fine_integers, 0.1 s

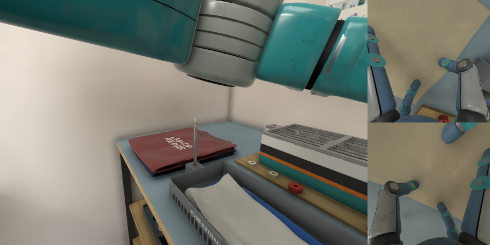R 310 -293 25, 0 0 -100, 80 -60 0, 48, tips 0 -31 123, 96 0 108, 0 31 123, -96 0 108. L 376 -127 29, -1 0 -100, -80 60 0, 48, tips 0 31 123, 96 0 108, 0 -31 123, -96 0 109. Base. Head 39 15. Camera 150 59 271, 75 61 -26, 63 -78 0
31030,-29251,2538,-28096,-14017,-37,4841,0,-3092,12309,9639,0,10844,0,3089,12314,-9625,0,10834,37575,-12676,2911,14001,-28051,18,4812,0,3071,12339,9634,0,10842,0,-3080,12312,-9595,0,10871,0,0,0,6791,2612

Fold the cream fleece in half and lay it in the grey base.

30984,-29287,2458,-28090,-14021,-44,4867,0,-3090,12314,9648,0,10803,0,3134,12308,-9624,0,10836,37520,-12637,2619,14002,-28047,40,4777,0,3029,12333,9596,0,10887,0,-3042,12304,-9622,0,10848,0,0,-4,6791,2612
